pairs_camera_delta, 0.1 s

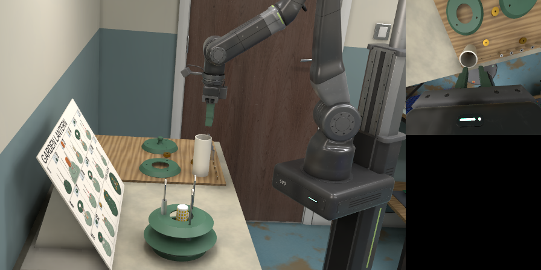R 20 -45 1534, -8 94 33, 12 -32 94, 24. Base. Camera 1478, 9 -94 -34

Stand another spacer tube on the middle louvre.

position x=+11 y=+6 z=+64 rotation rx=-0.1 ry=+6.2 rz=+2.1 | base forward=+0 left=+0 turn_left=+0.0
